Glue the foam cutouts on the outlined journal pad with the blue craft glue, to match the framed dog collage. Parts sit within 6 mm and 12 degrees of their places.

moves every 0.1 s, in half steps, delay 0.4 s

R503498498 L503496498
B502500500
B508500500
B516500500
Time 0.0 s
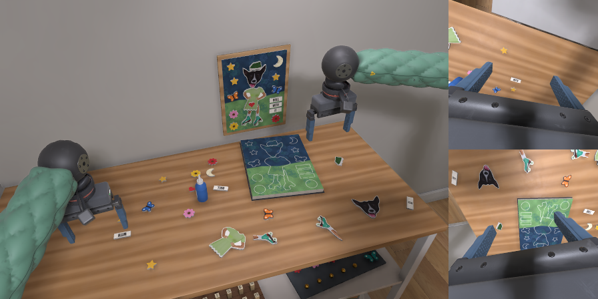C539 R564642438500600500404500471110e689603421 L414650365500600500404500471110e408615240

B524500500
B529500500
B532500500
B531500500
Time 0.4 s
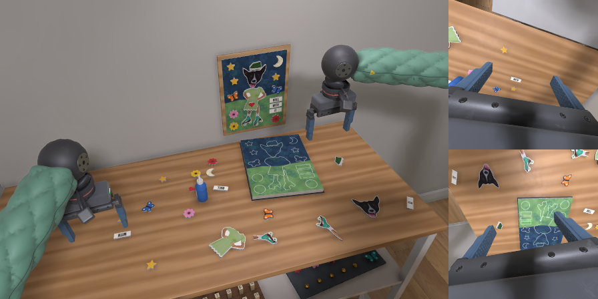C539 R564642440500600500404500471110e689603422 L414650367500600500404500471110e407615241

B528500500
B523500499
B517500499
hold
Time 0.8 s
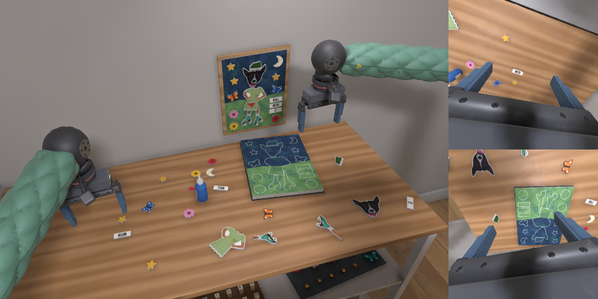C539 R560643452500600500404500471110e685603433 L410651379500600500404500471110e404615252

hold
hold
hold
hold
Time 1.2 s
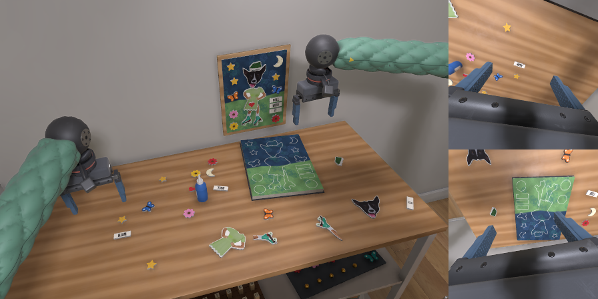C539 R558642460500600500404500471110e683603441 L408650387500600500404500471110e401615261

hold
hold
hold
hold
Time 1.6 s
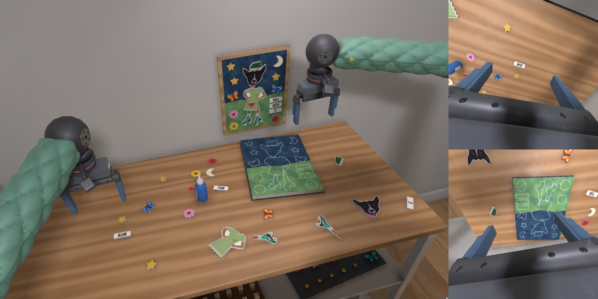C539 R558642459500600500404500471110e683603442 L408650387500600500404500471110e401615262

L511500503504512500460
L518506510511528498460
L531514519518550498460
L539516525523564500500
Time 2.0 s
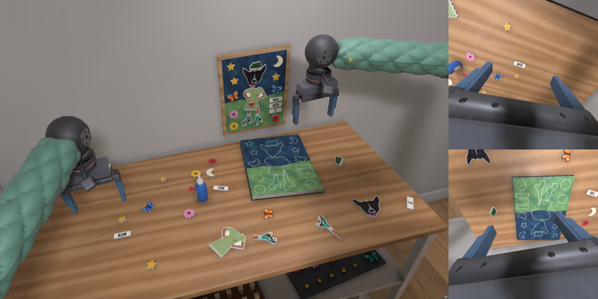C539 R558642460500600500404500471110e683603442 L408650387500600500404500471110e401615262

R502498499 L546520528528572504500
L546518528529574505468
L543518527530572510500
L543518527531570511500
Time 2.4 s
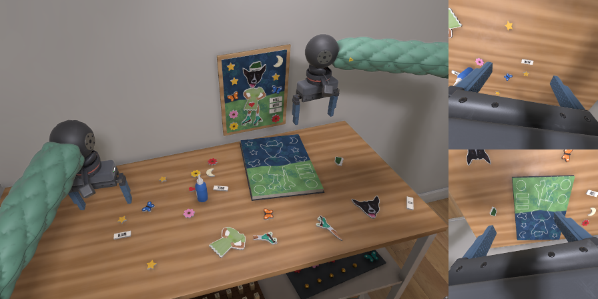C539 R558642460500600500404500471110e683603442 L412653390502600508400502496109e401617261

L546518528531570516500
L543518527532570518500
L543518527533568522500
L545518526534566524500
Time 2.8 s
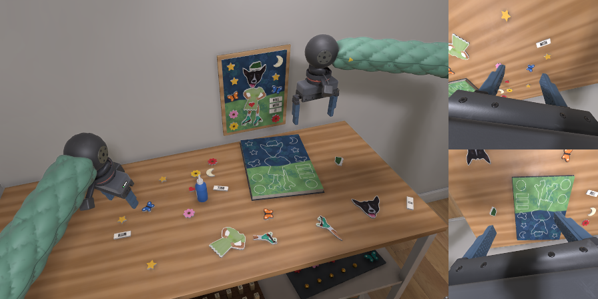C539 R558642460500600500404500471110e683603442 L421657396506596526411493545066e401621258

L546516528535566530500
L546516528536564532500
L543514527535560533500
L545516526537560536500
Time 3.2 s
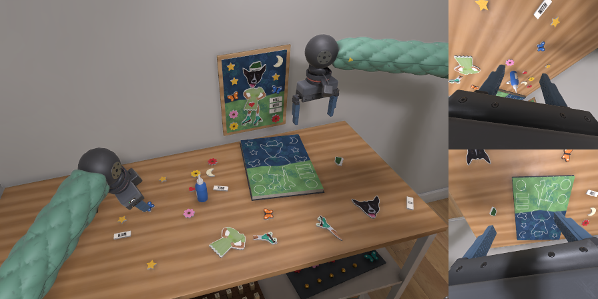C539 R558642460500600500404500471110e683603442 L429662402510590543444469577066e401625255

L544516525537558541500
L544516525537554541500e501496509
L542516526538552542500e499494513
L545514526539550547500e499494517
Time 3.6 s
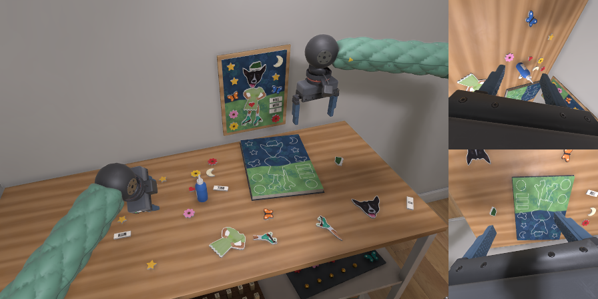C539 R558642460500600500404500471110e683603442 L438665408514580559492442581066e402627253

L542518526541548550500e498496520
L542516526539544551500
L537520522539540551500
L536524520539538551500
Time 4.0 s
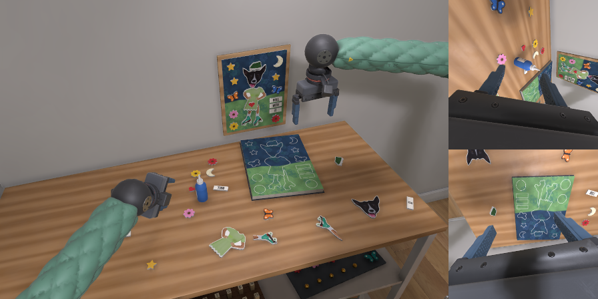C539 R558642460500600500404500471110e683602442 L446670414517567573540428557066e402628252

L529526517536534550500
L526524515534528547500
L519524512532522544500
L517522508529518539500
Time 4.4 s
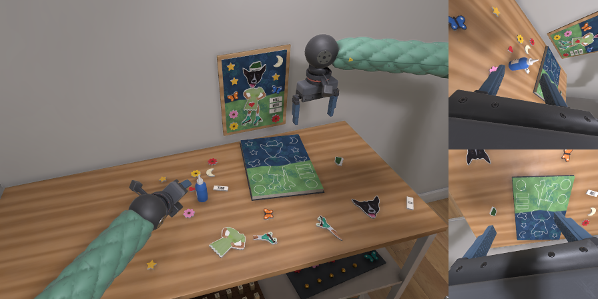C539 R558642460500600500404500471110e683603442 L454674419519552583577439520066e401628255

L513522506526516538500
L511522507526516538500
L509526506524514535500
L508528505521510529500
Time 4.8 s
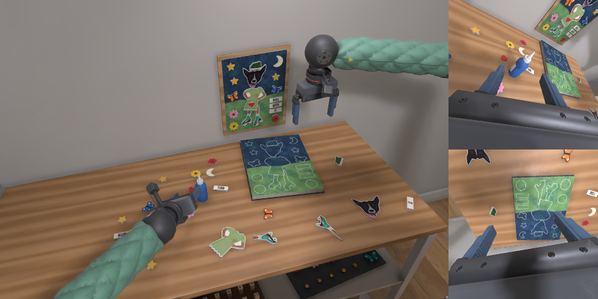C539 R558642460500600500404500471110e683603442 L458680423521538590594467492066e401629259

L504524502513506520500
L503516501
L503508501
hold
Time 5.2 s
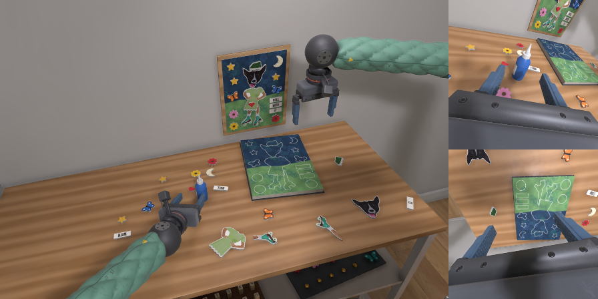C539 R558642460500600500404500471110e683603442 L460686424522528593597493479066e400632262

hold
hold
hold
hold
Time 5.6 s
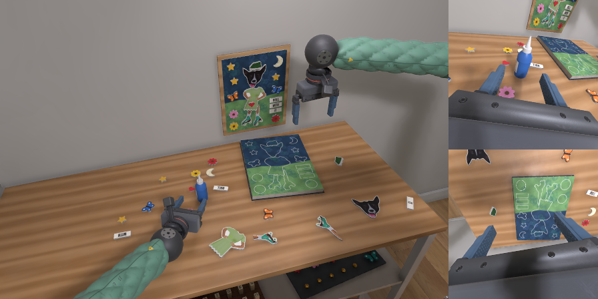C539 R558642460500600500404500471110e683603442 L460690425522526594597500477066e400634263

L503492498
hold
L503492498
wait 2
L507502515
L512510535e495502560
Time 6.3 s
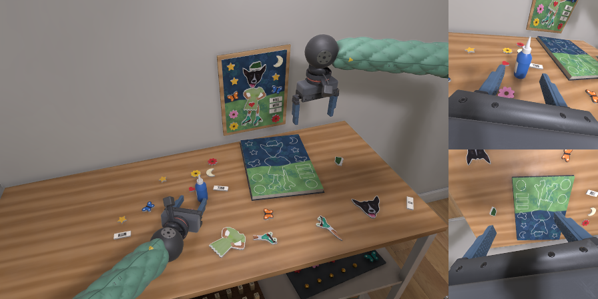C539 R558642460500600500404500471110e683603442 L461690425522526594597500477066e400634263

L520522563e494504593
L522528581e498512610
L523528578e502512609
L520522566
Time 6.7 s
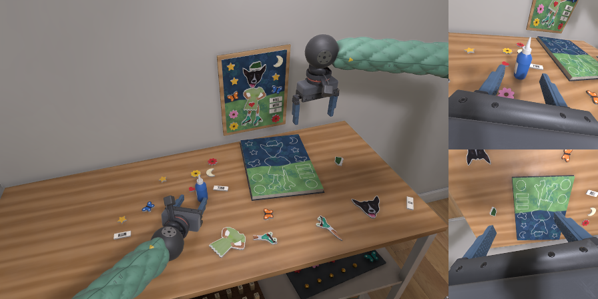C539 R558642460500600500404500471110e683603442 L461690426522526594597500477066e400634264

L513512544
L509506525
hold
hold
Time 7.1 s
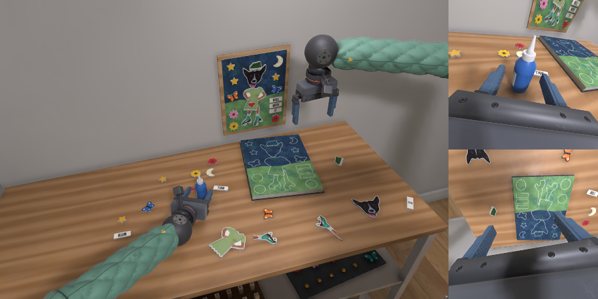C539 R558643460500600500404500471110e683603442 L465696442522526594597500477066e399636283

L502496499
hold
L502496499502500499466
hold
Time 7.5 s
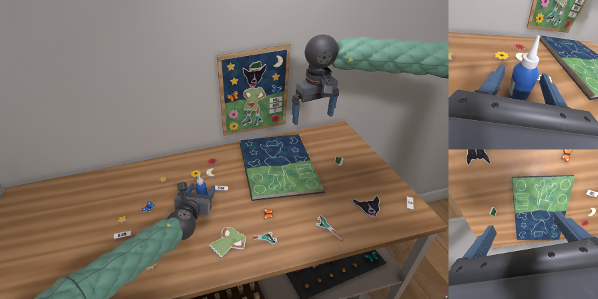C539 R558642460500600500404500471110e683603442 L466698447522526594597500477066e400637291

hold
hold
hold
hold
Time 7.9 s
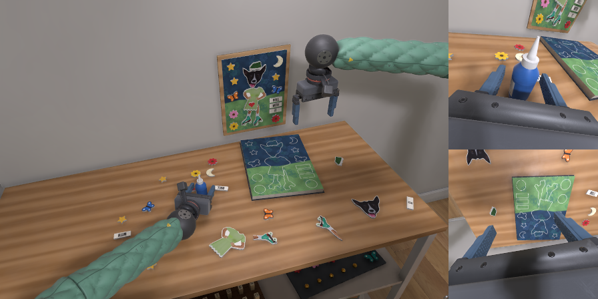C539 R558642460500600500404500471110e683603442 L466698447522525594597499477055e400637291

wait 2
L502480499
L503462498499500498500
L509440499492500484500
L518426498482500464500
L534426498472500447500
L549436500465500437500
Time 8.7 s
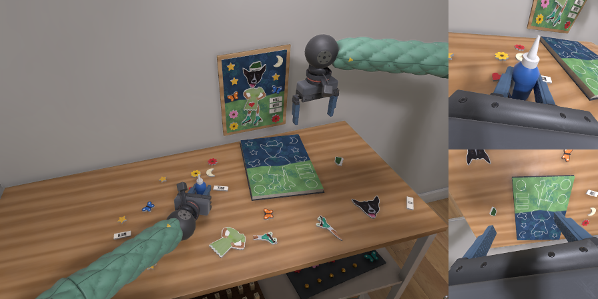C539 R558642460500600500404500471110e683603442 L466697447522525594597499477038e400637290

L567454501460498433500
L577472502458496432500
L583488500455494436500
L587496500453494435500
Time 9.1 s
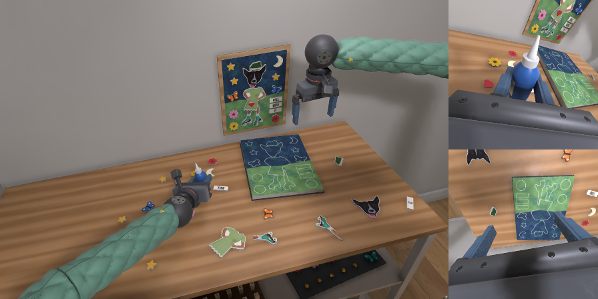C539 R558642460500600500404500471110e683603442 L469685447528530591595476479038e400628289

L587498500450492439500
L587498500447490441500
L587498500443490443500
L584498499443488446500
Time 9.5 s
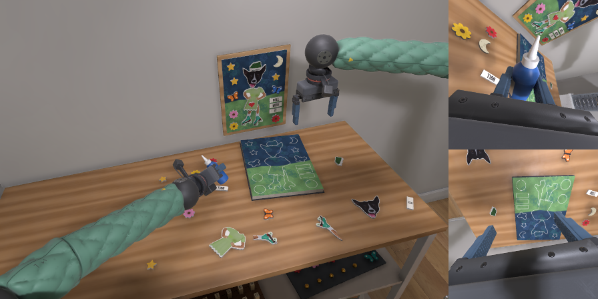C539 R558642460500600500404500471110e683603442 L484679447542538582572431495038e402614299

L577498499445488454500
L572498498447488460500e576400599
L566500499452488464500e567428585
L564502498450488465500e558454577
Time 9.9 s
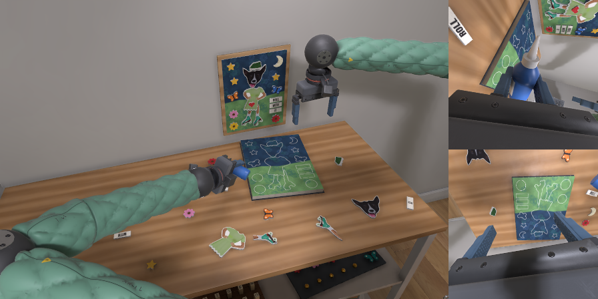C539 R558642460500600500404500471110e683603442 L501679448556545570536411529038e408599314

L564504498448488466500e553470573
L567510498444486467500e554478579
L572524498437484466500e559488588
L562536497445486473500e548506581
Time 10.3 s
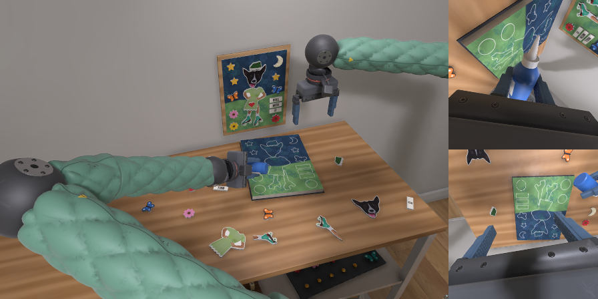C539 R558642460500600500404500471110e682603442 L516680448565550557505422562038e420580330

L541544498466490483500e528530563
L522540498483494492500e508542542
L508528497e498542527
L501512497e498528515
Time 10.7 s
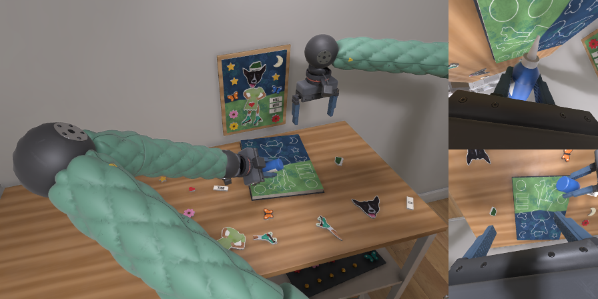C539 R558642460500600500404500471110e682603442 L529683448572554543482454587038e430574344

Le501516513
hold
hold
hold
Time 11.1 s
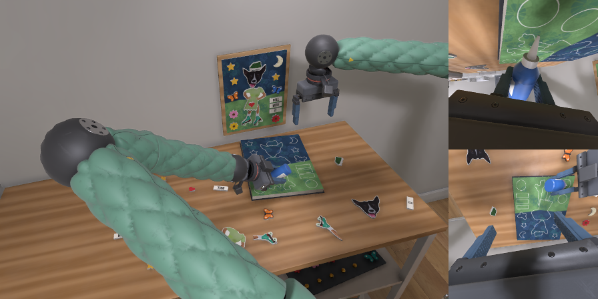C539 R558643460500600500404500471110e682603442 L535691448575555538475470592038e432580351

hold
hold
L501498497
hold
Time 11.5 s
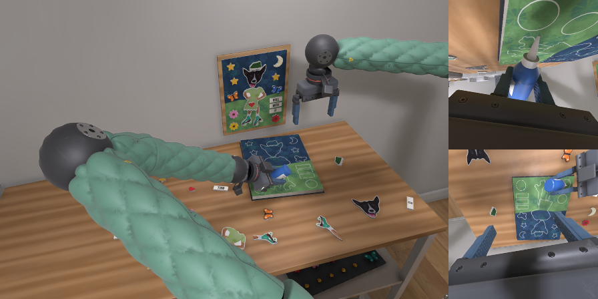C539 R558642460500600500404500471110e682603442 L535692448575554538475470592038e431581351

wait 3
L502498499
L502500499
L502502499
L502502499
L502502499
L501502497
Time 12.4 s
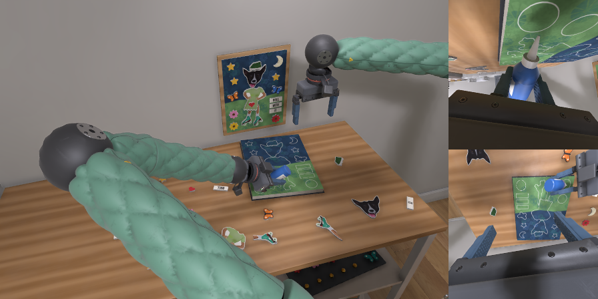C539 R558642460500600500404500471110e682603442 L534692448575554538475470592038e431581351

L501502497
L502502499
L502502499
L503502498
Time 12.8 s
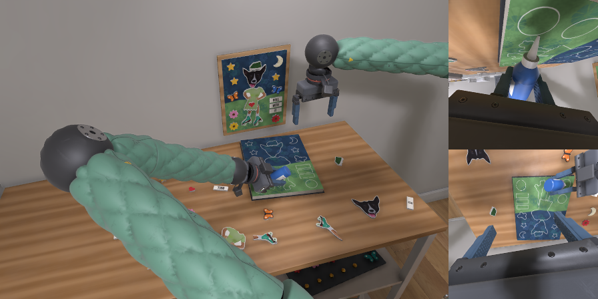C539 R558642460500600500404500471110e682603442 L534693448575554538475470592038e431582351

hold
L502502499
L501502497
L501502497
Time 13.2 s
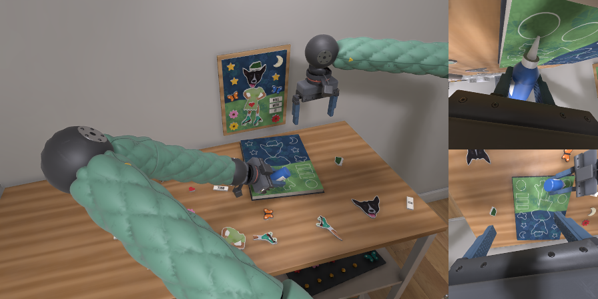C539 R558642460500600500404500471110e682603442 L534694448575554538475470592038e431583351

L502500499
L502496499
hold
hold
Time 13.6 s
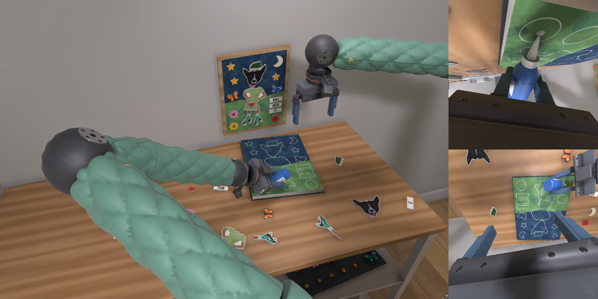C539 R558642460500600500404500471110e682603442 L534695448575554538475470592038e430584352

hold
hold
hold
L517486504
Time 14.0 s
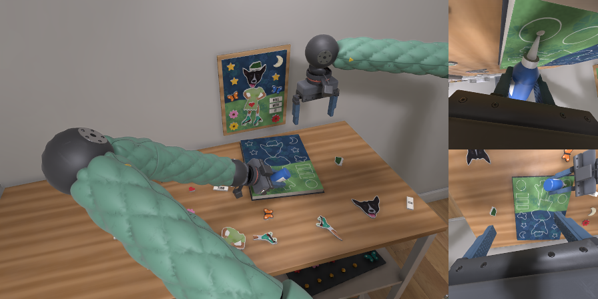C539 R558642460500600500404500471110e682603442 L534695448575554538475470592038e430584352

L533476512
L564482524
L583498531
L566512523
L530514510
L506508499
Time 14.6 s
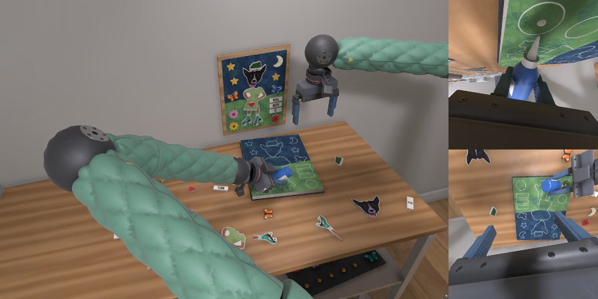C539 R558642460500600500404500471110e682603442 L537693449575554538475470592038e432583353

L502500496
L510486496
L523478500
L545482500
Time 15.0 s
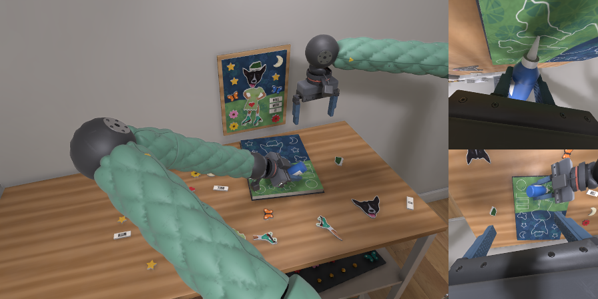C539 R558643460500600500404500471110e682603442 L549695454575555538475470592038e437587362

L561498500
L548510498
L523514500
L503510498
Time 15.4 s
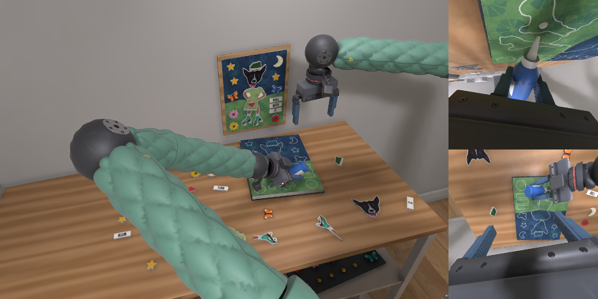C539 R558642460500600500404500471110e682603442 L551693454575554538475470592038e438587362

L505498497
L526476493
L557462490
L589474487
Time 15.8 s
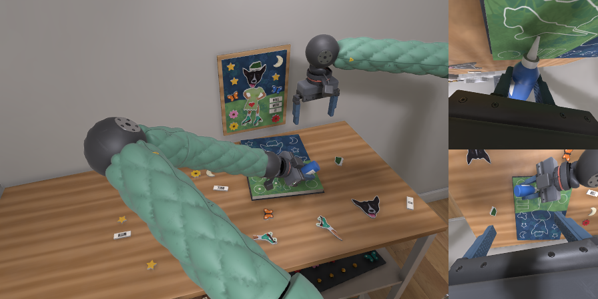C539 R559643460500600500404500471110e682603442 L560695455575555538475470592038e440590367

L599502485
L573522488
L536524494
L510514496
